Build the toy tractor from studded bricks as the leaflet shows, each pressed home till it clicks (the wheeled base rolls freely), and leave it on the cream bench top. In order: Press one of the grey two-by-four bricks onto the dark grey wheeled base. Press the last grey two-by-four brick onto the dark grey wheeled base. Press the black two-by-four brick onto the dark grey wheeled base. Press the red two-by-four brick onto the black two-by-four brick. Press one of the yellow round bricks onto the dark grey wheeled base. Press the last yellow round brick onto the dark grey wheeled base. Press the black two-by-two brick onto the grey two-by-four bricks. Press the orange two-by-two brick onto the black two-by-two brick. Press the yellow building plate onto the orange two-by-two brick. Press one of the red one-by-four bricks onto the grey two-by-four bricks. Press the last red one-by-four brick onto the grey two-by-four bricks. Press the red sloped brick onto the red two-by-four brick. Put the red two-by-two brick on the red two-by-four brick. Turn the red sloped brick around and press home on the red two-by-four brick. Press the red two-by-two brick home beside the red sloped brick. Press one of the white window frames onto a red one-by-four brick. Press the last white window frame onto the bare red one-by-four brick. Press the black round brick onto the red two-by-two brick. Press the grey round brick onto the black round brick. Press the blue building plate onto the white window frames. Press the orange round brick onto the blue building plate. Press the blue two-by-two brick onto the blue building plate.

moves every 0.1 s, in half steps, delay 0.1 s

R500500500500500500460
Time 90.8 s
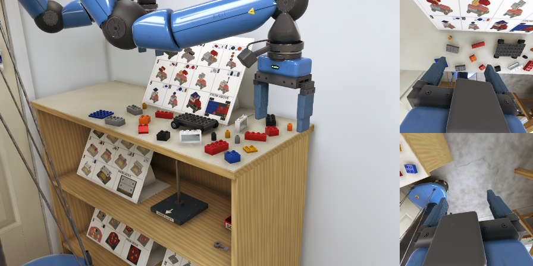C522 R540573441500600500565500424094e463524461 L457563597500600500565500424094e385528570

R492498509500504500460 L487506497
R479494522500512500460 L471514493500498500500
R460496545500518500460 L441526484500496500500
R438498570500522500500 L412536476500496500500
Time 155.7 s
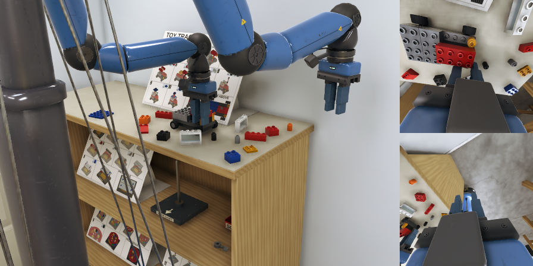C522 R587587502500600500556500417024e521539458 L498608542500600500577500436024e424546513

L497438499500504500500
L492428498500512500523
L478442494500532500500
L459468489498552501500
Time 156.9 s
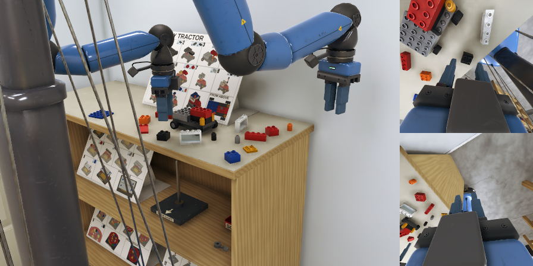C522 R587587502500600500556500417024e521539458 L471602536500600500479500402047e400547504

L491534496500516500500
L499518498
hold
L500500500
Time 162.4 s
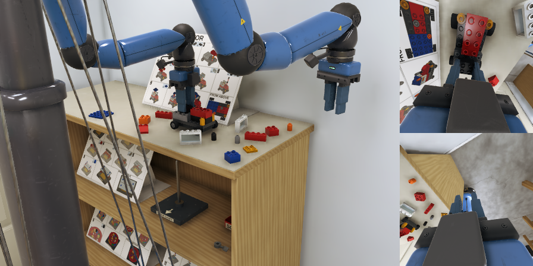C522 R587587502500600500556500417024e521539458 L487603562500600500435500424030e422546517

L498504501
L497502499
hold
hold
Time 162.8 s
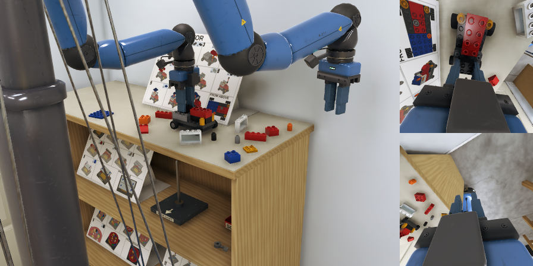C522 R587588503500600500556500417024e521539458 L487603562500600500435500424030e421546517

L500502500500500500510
hold
hold
hold
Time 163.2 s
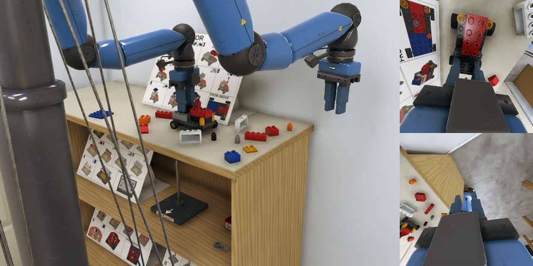C522 R587587502500600500556500417024e521539458 L487603562500600500435500424030e421546517

hold
hold
L499496498
L499478498
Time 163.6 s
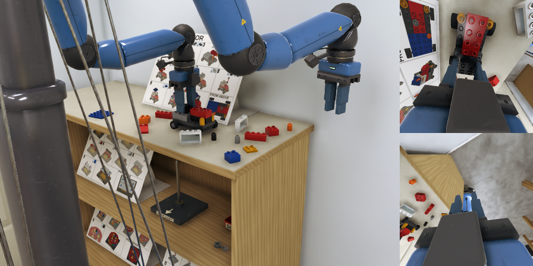C522 R587587503500600500556500417024e521539458 L487603563500600500435500424040e421546517

L498458501500498500500
L490444503500494500500
L475440508500488500507
L441456521500474500500
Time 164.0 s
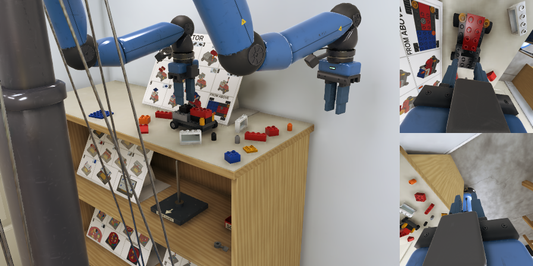C522 R587587502500600500556500417024e521539458 L486597563500600500436500423040e421546517

L409480531498464501500
L393508535498460501500
L391532536500460500500
L404554534501464502500
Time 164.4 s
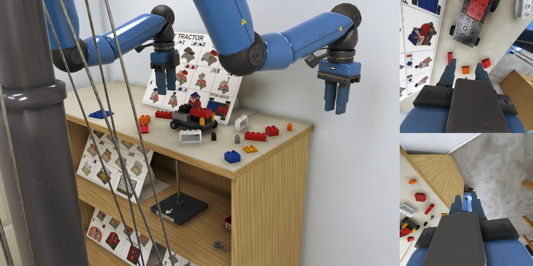C522 R587588502500600500556500417024e521539458 L472589568500600500454500411047e413547513

L422568525501468502500
L451566515501478502500
L475554508501488502500
L490536503
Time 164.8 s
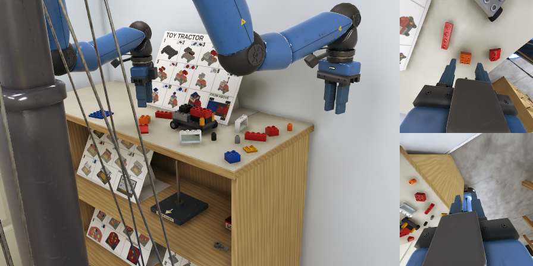C522 R587587502500600500556500417024e521539458 L452601574500600499478499402047e408547507

L497522502
hold
hold
hold
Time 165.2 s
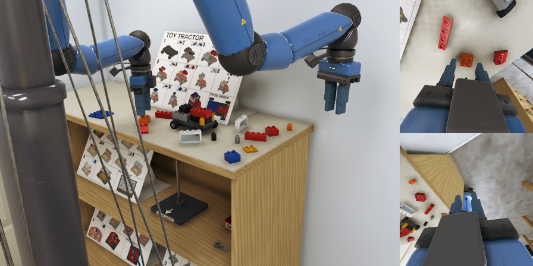C522 R587587502500600500556500417024e521539458 L450608575500600500481500402047e408547507

L502508499502498499500
L502516499
L499522498
L500524500
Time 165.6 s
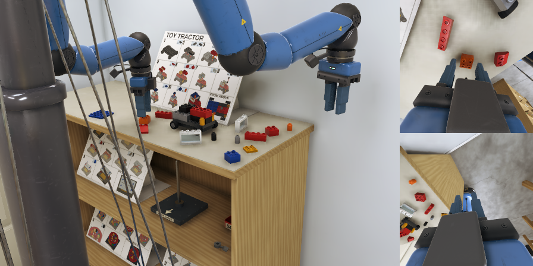C522 R587588502500600500556500417024e521539458 L451610575500600500482500402047e408547507

L500522500
L500518500500500500460
L500512500500500500460
L500506500500500500460
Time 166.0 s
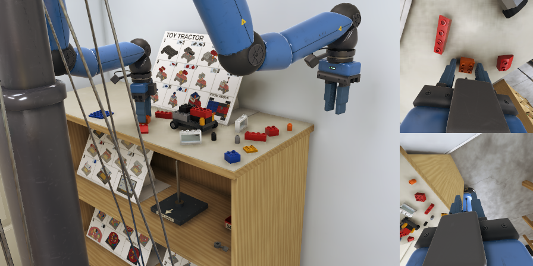C522 R587587502500600500556500417024e521539458 L451615575500600500482500402047e408547507

hold
hold
L500498500500500500468
hold
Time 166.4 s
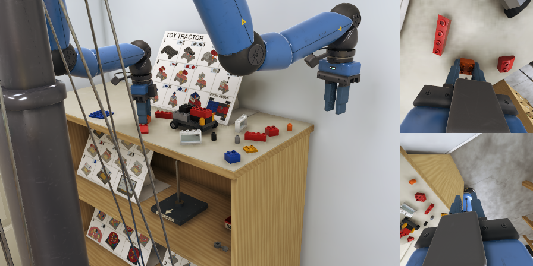C522 R587587502500600500556500417024e521539458 L451616575500600500482500402030e408547507

L500500500
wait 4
L500478500
L502452499500498500500
L507424496500490500500
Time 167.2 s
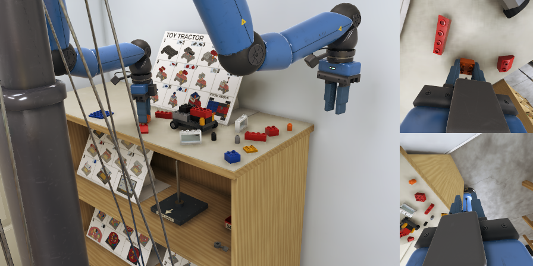C522 R587588502500600500556500417024e521539458 L451614575500600500482500402030e408547507

L521406492500478500500
L551408484498456501500
L578424475498436501500
L593446468500426500500
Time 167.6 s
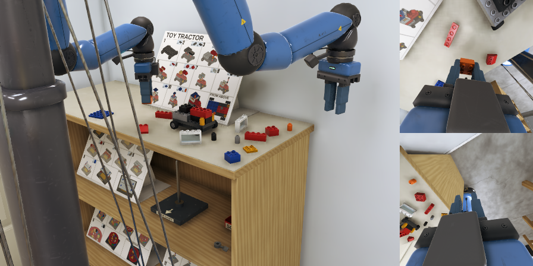C522 R587587502500600500556500417024e521539458 L456595573500600501501501400030e409547509

L601468466499424498500
L599490467499426498500
L587508470499430498500
L564524478499446498500
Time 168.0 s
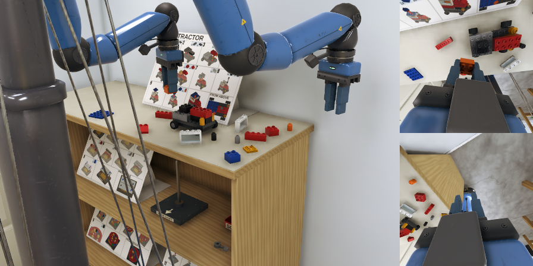C522 R587588502500600500556500417024e521539458 L475588567500600501548501412030e417546515

L538534486499464498500
L517530493499480498500
L506520499
hold
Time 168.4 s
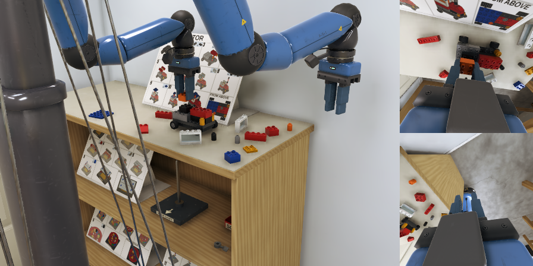C522 R587588502500600500556500417024e521539458 L487594563500600500576500435030e422546517

hold
hold
L499506498501500502500
L499512498
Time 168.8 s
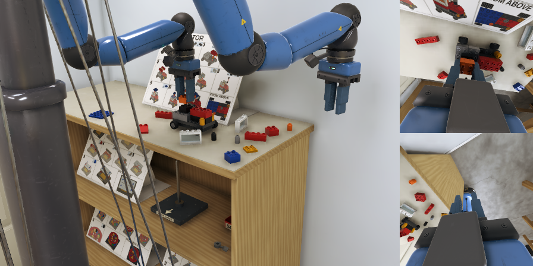C522 R587588502500600500556500417024e521539458 L487595563500600500577500436030e422546517

L500510500
L500506500
hold
L500502500
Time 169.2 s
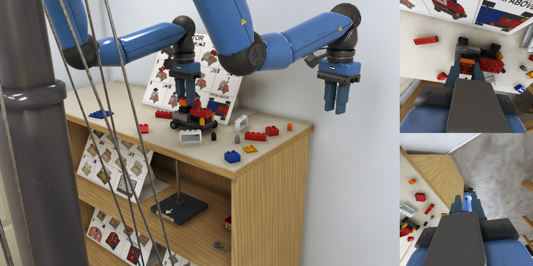C522 R587588502500600500556500417024e521539458 L487597562499600500577501436030e422546517

L500502500
L500502500
L500504500
L500506500
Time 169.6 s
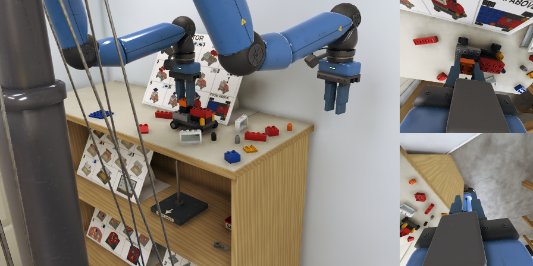C522 R587587502500600500556500417024e521539458 L487597562500600500577501436030e422546517

L500512500
L498518501
L498520501
L498522501
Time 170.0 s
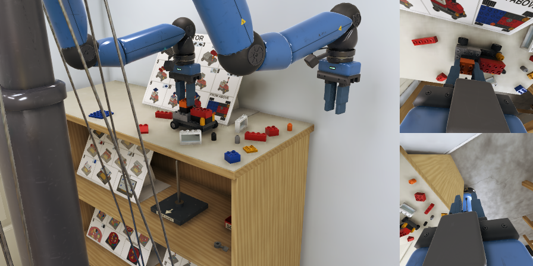C522 R587587502500600500556500417024e521539458 L487598562500600500577500436030e422546517

hold
hold
L498512501
L498504501
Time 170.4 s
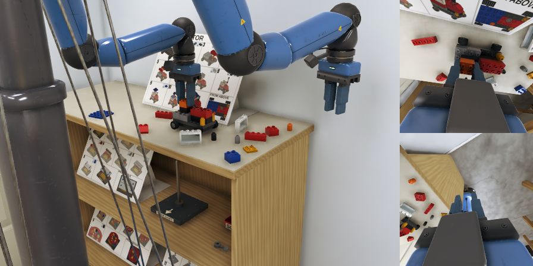C522 R587587502500600500556500417024e521539458 L487598562500600500577500436030e422546517

L498502501
hold
hold
hold
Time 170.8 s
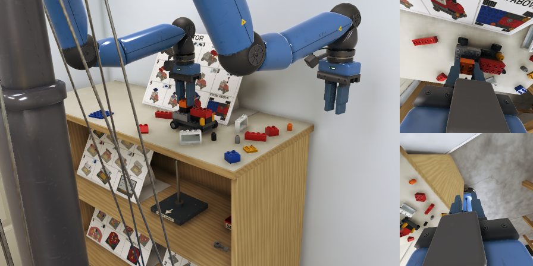C522 R587587502500600500556500417024e521539458 L487598562500600500577500436030e422546517

hold
hold
L500502500500500500510
hold
hold
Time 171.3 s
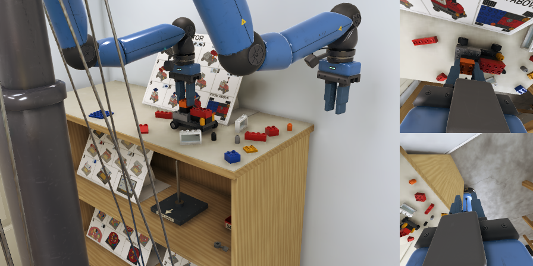C522 R587587502500600500556500417024e521539458 L487598562500600500577500436030e421546517

hold
L500496500
L499480498
L499460498
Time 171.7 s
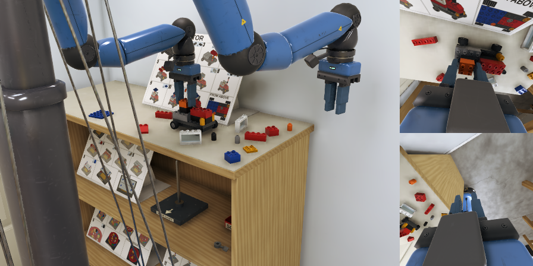C522 R587588502500600500556500417024e521539458 L487599563500600500577500436040e421546517

L508446490500504500500
L522444478500510500507
L545458450500518500500
L566476424500524500500
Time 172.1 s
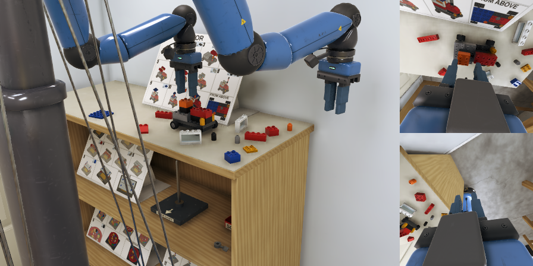C522 R587587502500600500556500417024e521539458 L489588560500600501574500433040e423545517

L580494411500528500500
L584506406498528501500
L584516406498526501500
L582522407499526498500
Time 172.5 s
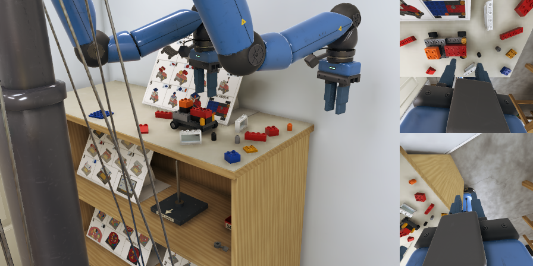C522 R587587502500600500556500417024e521539458 L505586542499600501559501420047e432544516

L580532408499526498500
L580540411499526498500
L573552419499524498500
L563564430499522498500
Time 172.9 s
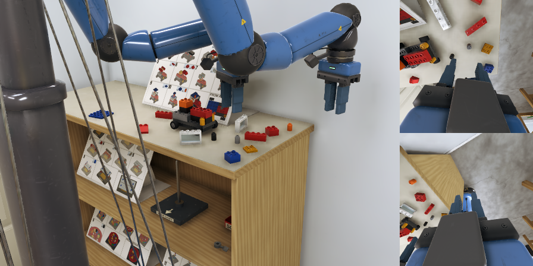C522 R587587502500600500556500417024e521539458 L523592522500600501542501409047e444540512

L541564452499516498500
L521554476499510498500
L508538490
L502522499499502498500
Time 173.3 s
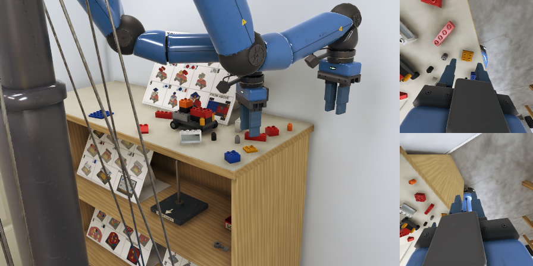C522 R587588502500600500556500417024e521539458 L533605510500600501530501405047e454535508

L500510500
hold
hold
hold
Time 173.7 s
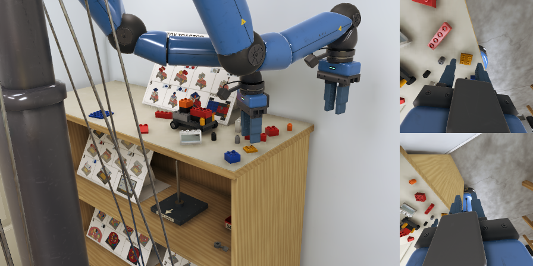C522 R587587502500600500556500417024e521539458 L533608510500600500530500404047e455535508

L498508501
L498518501
L499526503
L501530502
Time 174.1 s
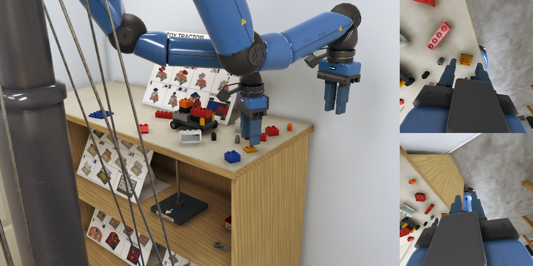C522 R587588502500600500556500417024e521539458 L533610510500600500530500404047e455534508

L500528500
L499520498500500500460
L500512500500500500460
L500506500500500500460
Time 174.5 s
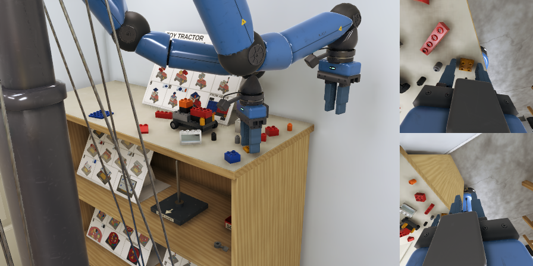C522 R587588502500600500556500417024e521539458 L533616510500600500530500404047e457533509

hold
hold
L500500500
hold
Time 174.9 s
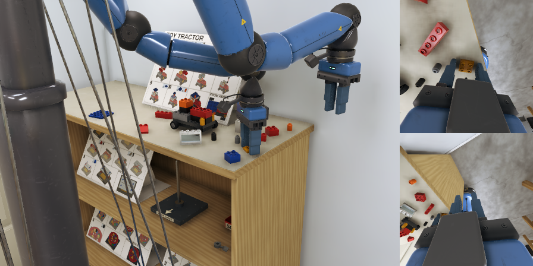C522 R587588502500600500556500417024e521539458 L533617510500600500530500404047e457533509

L500500500500500500460
hold
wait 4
L500478500
L498454501
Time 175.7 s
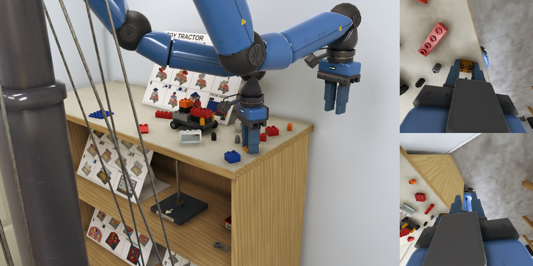C522 R587588502500600500556500417024e521539458 L533617510500600500530500404030e458533509

L492430507500496500500
L482412520500492500500
L463412543500484500500
L443424564499478503500
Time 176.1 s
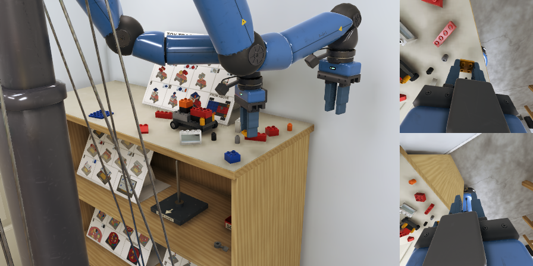C522 R587588502500600500556500417024e521539458 L532605511500600500532500405030e451536509

L429442580499476503500
L423456585501474502500
L419466590501474502500
L418474593501474502500
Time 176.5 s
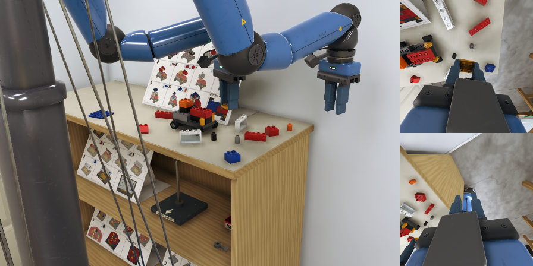C522 R587588502500600500556500417024e521539458 L517589528500600500549500413030e439542513

L418484593501474502500
L418490593501472502500
L422500588501472502500
L427512581500476500500
